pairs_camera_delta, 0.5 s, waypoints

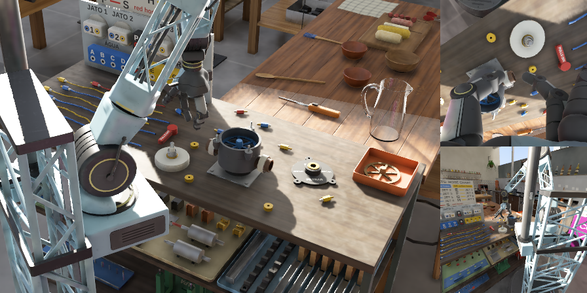R -86 -86 1944, -3 83 56, -52 -49 70, 31, tips 0 -29 176, 30 123 159, 0 26 178, -30 125 157. Base. Camera 2010, 4 -83 -56

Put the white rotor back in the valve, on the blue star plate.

position x=-66 y=+27 z=+30 rotation rx=+0.2 ry=-0.7 rz=+0.2 grip=+1 thumb thumb_x=+0 thumb_y=+0 thumb_z=+0 index index_x=+0 index_y=+3 index_z=-3 middle middle_x=+0 middle_y=-1 middle_z=+0 ring ring_x=+0 ring_y=+0 ring_z=+0 | base forward=+0 left=+0 turn_left=+0.0
